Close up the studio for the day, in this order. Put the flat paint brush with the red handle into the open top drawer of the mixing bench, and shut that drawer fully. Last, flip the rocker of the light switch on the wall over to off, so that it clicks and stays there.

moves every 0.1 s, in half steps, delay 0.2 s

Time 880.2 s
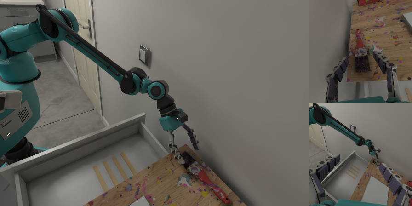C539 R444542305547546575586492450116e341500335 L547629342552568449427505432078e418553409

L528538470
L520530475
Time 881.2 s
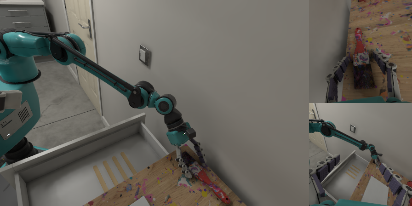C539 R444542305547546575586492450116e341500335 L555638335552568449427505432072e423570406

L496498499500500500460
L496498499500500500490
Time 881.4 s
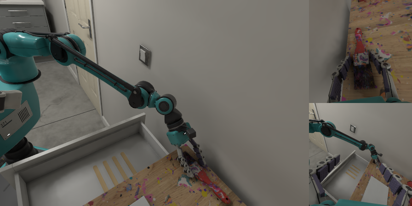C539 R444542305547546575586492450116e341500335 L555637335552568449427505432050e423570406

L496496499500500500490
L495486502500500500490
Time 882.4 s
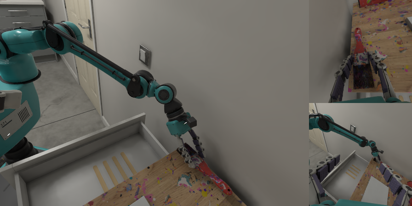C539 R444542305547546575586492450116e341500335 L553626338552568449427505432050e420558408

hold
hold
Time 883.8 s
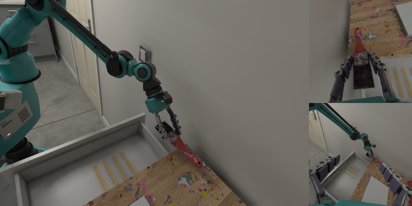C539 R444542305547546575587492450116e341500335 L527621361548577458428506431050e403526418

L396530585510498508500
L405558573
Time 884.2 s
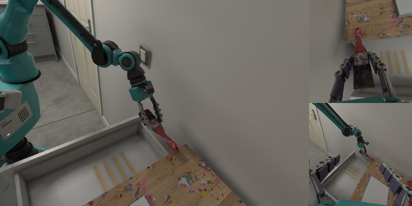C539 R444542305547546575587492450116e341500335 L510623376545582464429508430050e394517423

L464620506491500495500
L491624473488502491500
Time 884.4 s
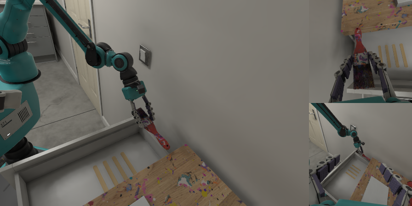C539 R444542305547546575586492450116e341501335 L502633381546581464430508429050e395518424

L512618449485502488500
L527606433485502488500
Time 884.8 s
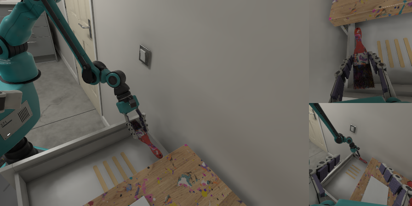C539 R445542305547546575586492450116e341501335 L502651377549576458429507430050e408531419

L538572431488500491500
L536560439492500493500
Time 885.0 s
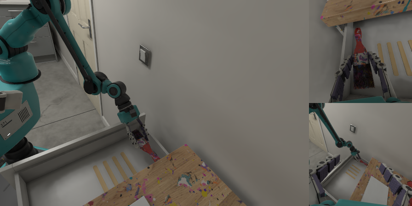C539 R444542305547546575586492450116e341500335 L506661369552572454429506430050e413540415

L532552448
L527544457497500497500
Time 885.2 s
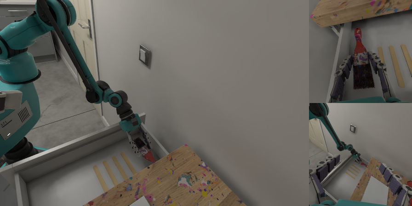C539 R444542305547546575586492450116e341500335 L509665365553570452429505429050e417547413

L522536463
L517528472
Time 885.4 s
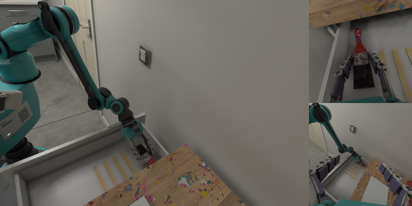C539 R444542305547546575586492450116e341500335 L512671360554568451429505429050e418552410

L512520479
L507512488
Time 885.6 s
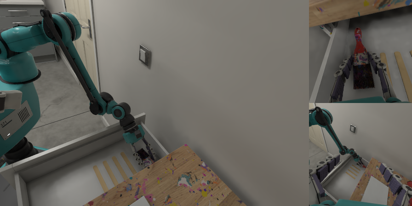C539 R444542305547546575586492450116e341500335 L514673358554568451429505429050e419556409

L503504492500500500515
L499500497
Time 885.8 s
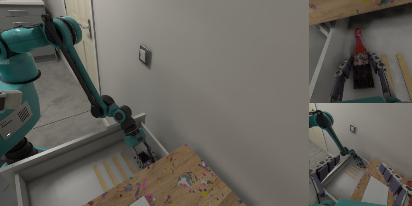C539 R444542305547546575586492450116e341500335 L515675356554568451430505429050e420557408

hold
hold
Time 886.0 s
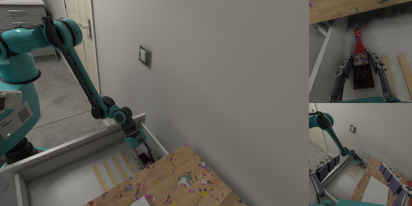C539 R444542305547546575586492450116e341500335 L515675356554568451430505429056e420558408

hold
hold
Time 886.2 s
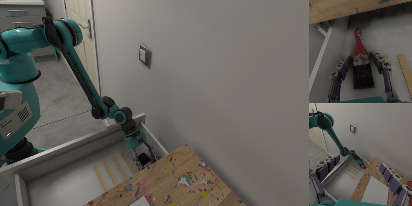C539 R444542305547546575586492450116e341500335 L515675356554568451430505429065e420558408

L499484497
L496468499
L496450500
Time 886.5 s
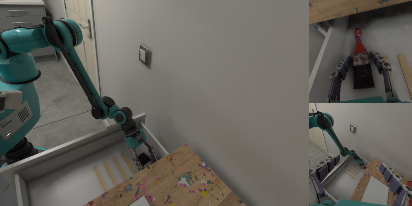C539 R444542305547546575586492450116e341500335 L515674356554568451430505429065e420557408

L491440507502500501500
L479430522505502504500
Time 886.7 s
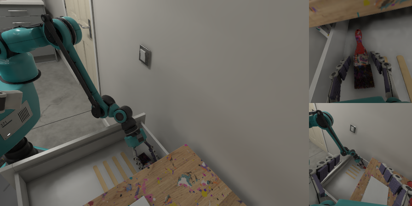C539 R444542305547546575586492450116e341500335 L515670356554568451430505429065e419554409

L466422541506504507460
L450414560509506510460
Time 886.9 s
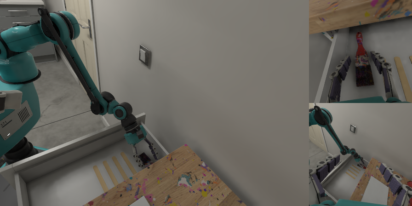C539 R444542305547546575586492450116e341500335 L513664358553570452429505430065e417549410

L439412578509506510460
L429416589510506512500
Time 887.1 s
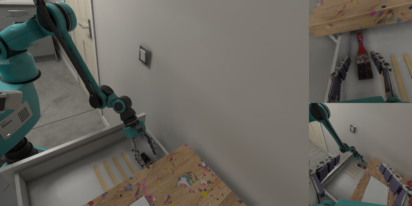C539 R444542305547546575587492450116e341500335 L510657363550572452428505431059e414541413

L425420594510506512460
L422428597512506513474
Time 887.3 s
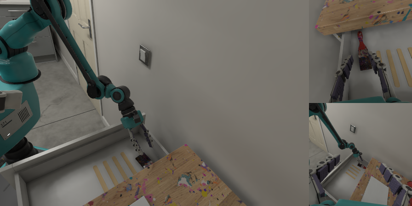C539 R444542305547546575587492450116e341500335 L505652369548574453427505432026e409533417

L420436601512506513500
L417446604512506513500
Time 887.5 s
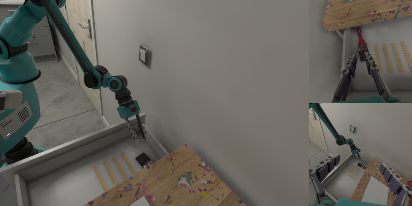C539 R444542305547546575587492450116e341500335 L499646377544578455426504433025e403525422

L414456607512506513500
L413474609512506513500
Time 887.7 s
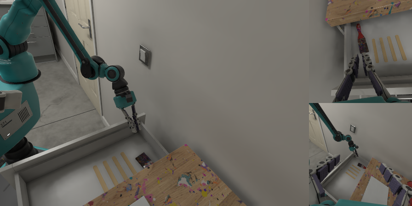C539 R444542305547546575587492450116e341501335 L492641386541581457424504435000e397519426

L414496607512506513500
L427528593510506512500
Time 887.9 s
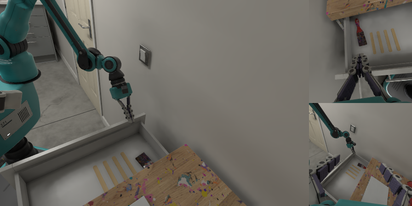C539 R444542305547546575587492450116e341501335 L485638395537583459423503436000e392514430

L443556573510506512500
L465588543510506512500
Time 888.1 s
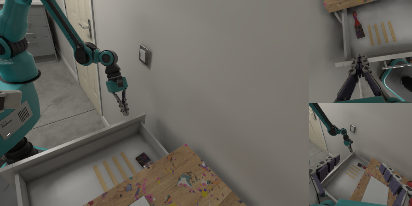C539 R444542305547546575586492450116e341501335 L478639403534586461422502438000e389512433

L482604519510506512500
L495596502509504510500
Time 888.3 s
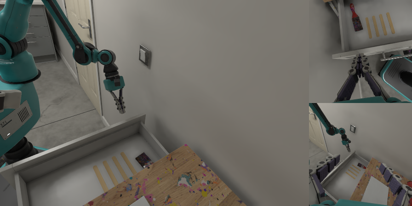C539 R444542305547546575586492450116e341501335 L475645408530588463421501439000e393514435

L500572496508504507500
L500540496505502504500
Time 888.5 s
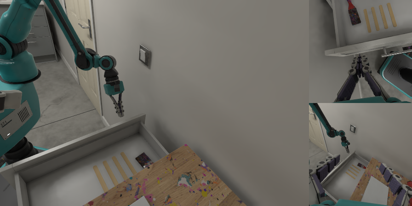C539 R445542305547546575586492450116e341501335 L475654409527589464420500440000e400520434

hold
hold
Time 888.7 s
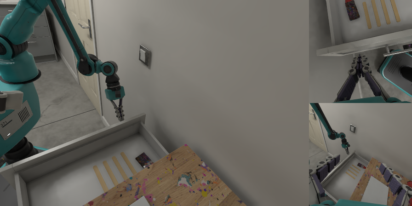C539 R445542305547546575586492450116e341501335 L475659409525590466419500441000e403523433

hold
hold
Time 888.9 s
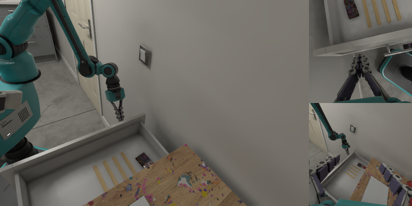C539 R444542305547546575586492450116e341500335 L475659409525591466419500441000e404523433

L507498488
L515498476499500497500
L525500462493500495500
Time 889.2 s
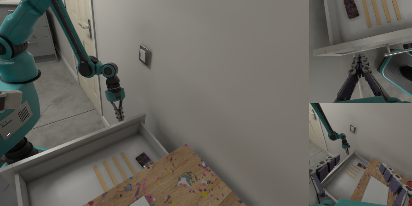C539 R444542305547546575586492450116e341501335 L475659408525591466419500441000e404523433

L533500450488500491500
L543502435483500487500
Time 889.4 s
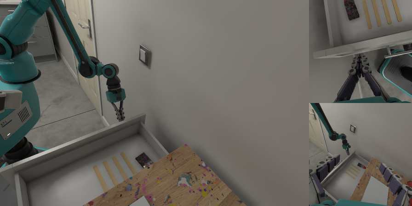C539 R444542305547546575586492450116e341501335 L477660405526590465419500441000e404524432

L558502417478500483500
L571502400473500480500
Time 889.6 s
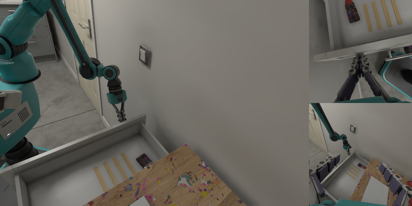C539 R444542305547546575586492450116e341501335 L480660402528588461419500441000e406526431

L577502390472500479500
L581502385470500478500
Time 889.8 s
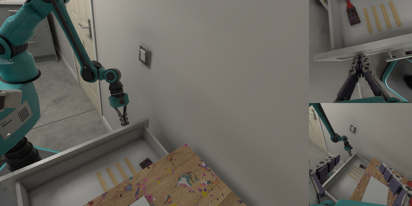C539 R444542305547546575586492450116e341501335 L485660394533583455419500441000e409529429

L582502383470500478500
L581504385468500477500
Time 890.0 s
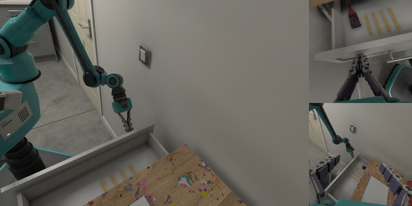C539 R444542305547546575586492450116e341501335 L492661385538577449419500441000e412534426

L581504385469500476500
L581504385470500476500
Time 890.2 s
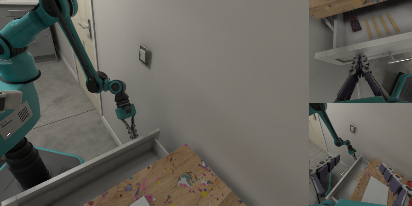C539 R444542305547546575586492450116e341501335 L499661375542569442419500441000e415540423

L581502385470500476500
L578502388472500479500
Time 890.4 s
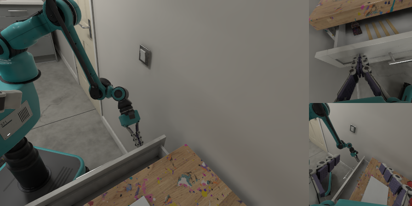C539 R444542305547546575586492450116e341501335 L506662366547561436419500441000e418546419

L573502395473500481500
L564502408478500485500
